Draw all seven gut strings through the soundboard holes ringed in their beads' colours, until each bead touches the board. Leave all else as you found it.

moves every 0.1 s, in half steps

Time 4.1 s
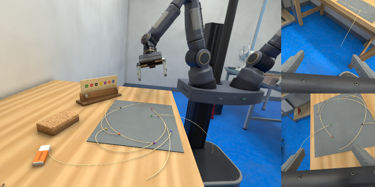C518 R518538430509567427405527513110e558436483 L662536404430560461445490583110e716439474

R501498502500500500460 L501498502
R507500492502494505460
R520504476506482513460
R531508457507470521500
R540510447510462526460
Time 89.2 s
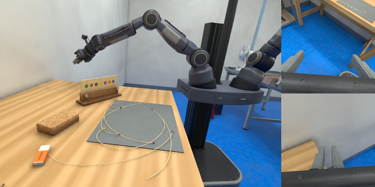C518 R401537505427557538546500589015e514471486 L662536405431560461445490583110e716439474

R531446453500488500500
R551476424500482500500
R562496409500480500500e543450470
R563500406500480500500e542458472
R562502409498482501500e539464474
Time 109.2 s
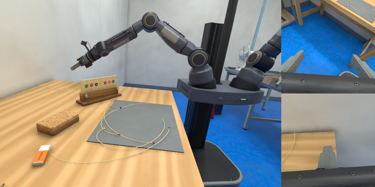C518 R398547495418557504505500600000e513473496 L662536405431560461445490583110e716439474

R494498511
R494498511
R494498511
R494498511
R496498511
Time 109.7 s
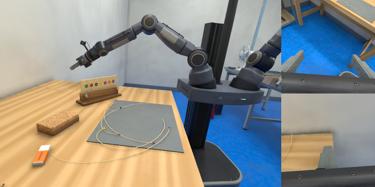C518 R396547497418557504505500600000e513476501 L662536405431560461445490583110e716439474

hold
hold
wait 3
R502498499
hold
hold
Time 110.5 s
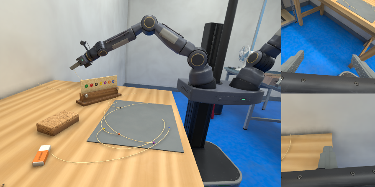C518 R396548498418557504505500600000e513476501 L662536405431560461445490583110e716439474

R503498501
hold
R502498499500500500515
hold
hold
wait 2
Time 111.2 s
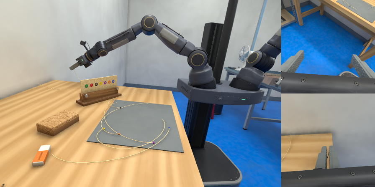C518 R396548498418557504505500600012e513476501 L662536405431560461445490583110e716439474

hold
hold
hold
R502494504
R495472509
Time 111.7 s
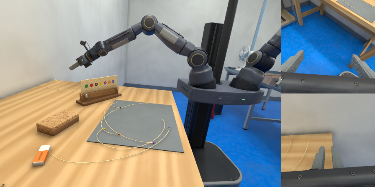C518 R396547498418557504505500600015e513476502 L662536405431561461445490583110e716439474

R492448512
R504430505499506498500
R522426486498512496500
R547448457498518496500e528438446
R569480438498524495500e533436422
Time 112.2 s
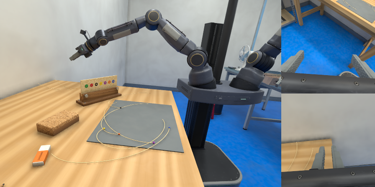C518 R400532495420559510513501599015e518467500 L662536405431560461445490583110e716439474

R576494431498528495500e532444420
R579494432499528492500
R579494432499528492500
R581496431497528493500
R582498428497528493500
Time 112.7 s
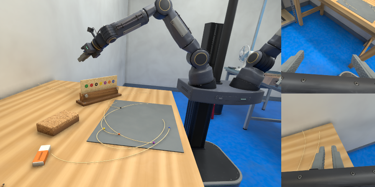C518 R421531476428564528538501593015e527455483 L661536405431561461445490583110e716439474

R582500428496528491500
R580502429494528492500
R581504431493528490500
R581506431493528490500
R583506426491528489500
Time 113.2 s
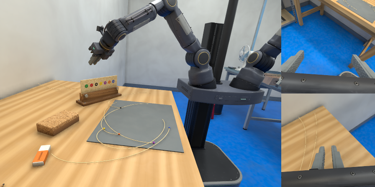C518 R442531456443571541560502580015e530453475 L662536405431561461445490583110e716439474

R583510426491528489500e494512476
R585512425488528488500
R583514430488528488500
R584514427486528489500
R582516428486528489500
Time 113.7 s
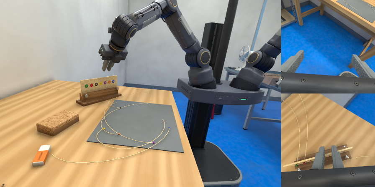C518 R465535435462581545579503561015e529456467 L662536404431561461445490583110e716439474

R582516428484528490500
R584520429482526489500
R585520427480526489500
R583522430481526491500e494516476
R581524431479526492500
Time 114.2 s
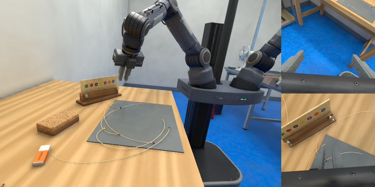C518 R487540415481590538592504538015e528459459 L662536404431561461445490583110e716439474

R583526430479528492500
R580526429478526495500
R582530428475526494500
R583530430475526494500
R581528431474526496500
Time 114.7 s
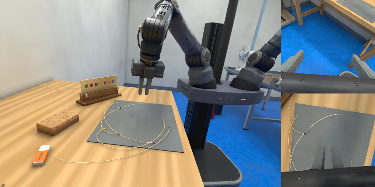C518 R509549395494598521599503513015e529462453 L662536404431561461445490583110e716439474

R579530432474526496500e503510481
R575534433476526495500e499516478
R568536441478522495500
R545540462485514496500
R519540485
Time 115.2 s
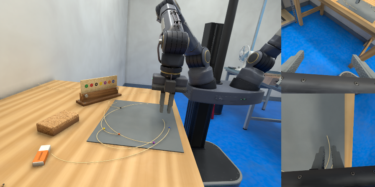C518 R527559378500600503600500491015e529465447 L662536404431560461445490583110e716439474

R505526496497502499500
hold
hold
hold
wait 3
R502498504
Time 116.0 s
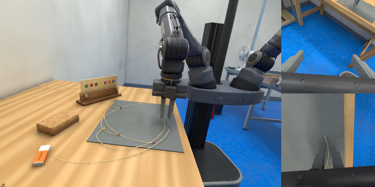C518 R528562378500600502600500491015e529467446 L662536404431560461445490583110e716439474

hold
hold
hold
R499508492
R496520482
R498524486500502500500
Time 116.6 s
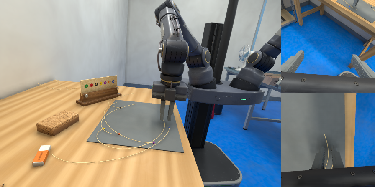C518 R527564376500600502600500491015e529469444 L662536405431560461445490583110e716439474

R499522494
R501516497
R500508500
hold
hold
R501504502500500500485
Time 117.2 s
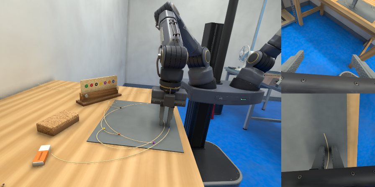C518 R527568375500600502599500490015e528471442 L662536405430560461445490583110e716439474

hold
hold
hold
hold
hold
R501500502
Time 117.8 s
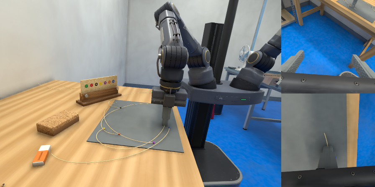C518 R527568374500600502599500490000e528471442 L662536405430560461445490583110e716439474

R501478502
R498454505500498500500
R483440516501490502500
R464444532501482502500
R444462547502476499500e485484544
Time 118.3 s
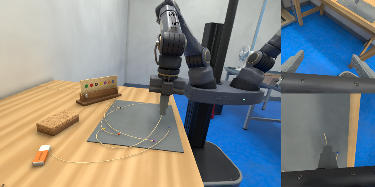C518 R523557378499600502600501497000e529465448 L662536404430560461445490583110e716439474

R430480558504468500500e477492547
R421490564504464500500
R423490563504464500500
R425488562503466501500
R423488563503464503500
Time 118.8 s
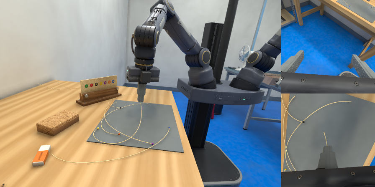C518 R503554394498600505596500528000e524463460 L662536404430560461445490583110e716439474

R423490563503464503500
R422490561503464503500
R424488560503464503500
R426488560503466503500
R428490559503468503500e486510533
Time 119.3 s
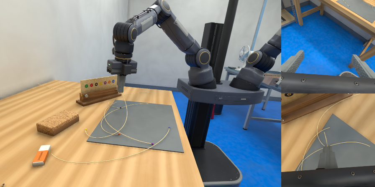C518 R481551411494600507581500559000e522463469 L662536405430560461445490583110e716439474

R433492556503474501500
R444494547501484502500
R462496532501494502500
R480498520
R496498506500500500500
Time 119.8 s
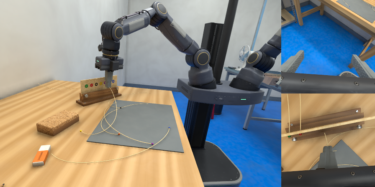C518 R468550421493599508572500569000e519465474 L662536404431561461445490583110e715439474

R503498501
hold
hold
hold
hold
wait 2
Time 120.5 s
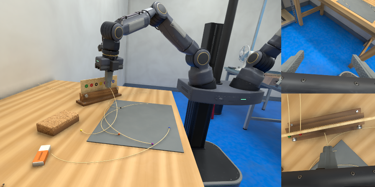C518 R468550421493599508572500569000e519465474 L662536404431561461445490583110e715439474

R498496505
R495496509
R495496509
R495498509
R495498509
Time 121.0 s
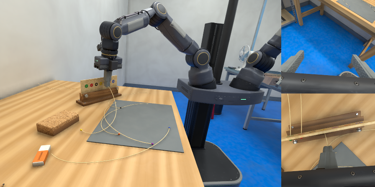C518 R467550423493599508572500569000e519465475 L662536404431561461445490583110e715439474

R494498507
R494498507
R496498506
R498498505
hold
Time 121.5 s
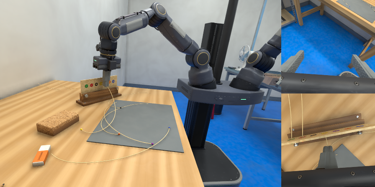C518 R465550424493599508572500569000e518466475 L662536404431561461445490583110e715439474

hold
hold
R494498507
R486498513
R485498515
R487498515
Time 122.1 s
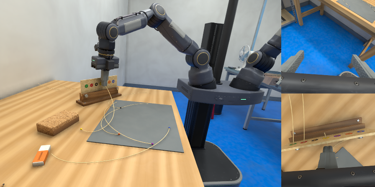C518 R463550426493599508572500569000e518467476 L662536404431561461445490583110e715439474

R493498510
R498498505
hold
hold
hold
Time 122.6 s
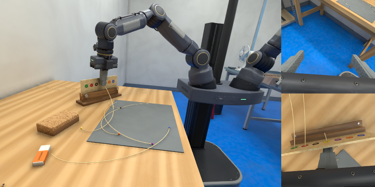C518 R461550427493599508572500569000e517467476 L662536404431561461445490583110e715439474

R503498501500500500520
hold
hold
R502496504
hold
hold
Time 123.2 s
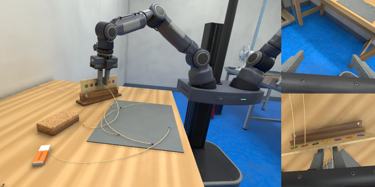C518 R461550427493599508572500569020e517467476 L662536404431561461445490583110e715439474

R503496501
R507482497498498501500
R510464493501496502500
R500446504501492502500
R482444519501490502500
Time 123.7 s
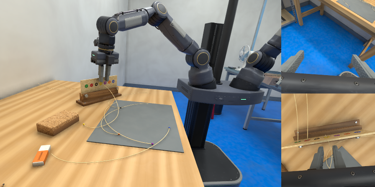C518 R462544426492599508570500572020e519464476 L662536404431561461445490583110e716439474

R464468536502490504500
R457504541503490503500
R469526529
R488536512500496500500
R502536504
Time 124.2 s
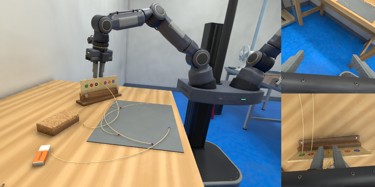C518 R454545433490599509565500576020e517466478 L661536405431561461445490583110e715439474

R503534501e489514505
R503526501
R501522502
R503510501
hold
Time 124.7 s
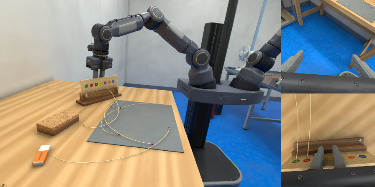C518 R454552433490599509564500577020e515469478 L662536404431561461445490583110e716439474

hold
hold
R503498501497500499500
R503498501497500497500
R502498499496500495500
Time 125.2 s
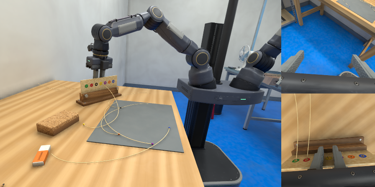C518 R454552433491599507564500577020e515469479 L662536404431561461445490583110e716439474

R504498498495500494500
R506498499495500494500
R504496500496500495500
R504496498496500495500
R504498498495500494500
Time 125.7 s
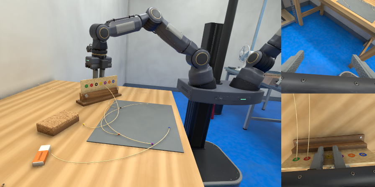C518 R455552432497600503564500576020e514471479 L662536405431561461445490583110e716439474

R504498498495500494500
R504498498496500495500
R504498500497500497500
hold
hold
R503498501500500500480
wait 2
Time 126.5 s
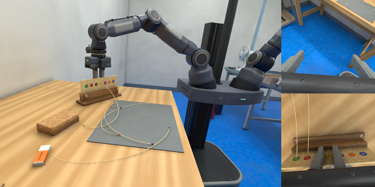C518 R455552432500600500565500576020e513472480 L662536405431561461445490583110e716439474

hold
hold
hold
hold
hold
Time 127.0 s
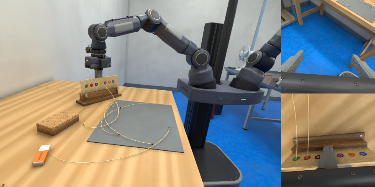C518 R455552432500600500565500576000e513472480 L662536405431561461445490583110e716439474

R493496510502498504500
R477490526506498508500
R460486547508498514500
R452486559513498518500
R453486565516496521500
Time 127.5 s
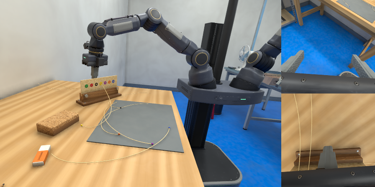C518 R446550442489599508563501578000e514471481 L662536405431561461445490583110e716439474

R457486570518496525500
R459486571516496526500
R458488573519496527500e512482517
R458488573519496527500
R460490573519496527500
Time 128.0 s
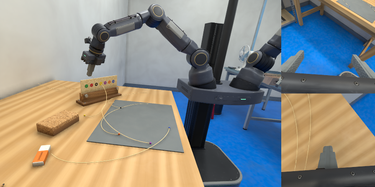C518 R435547461465591523559502581000e517466485 L662536405431561461445490583110e716439474

R458488573519496527500
R456490579518496525500
R453494580518496525500
R450496584518496525500
R447498583515496524500
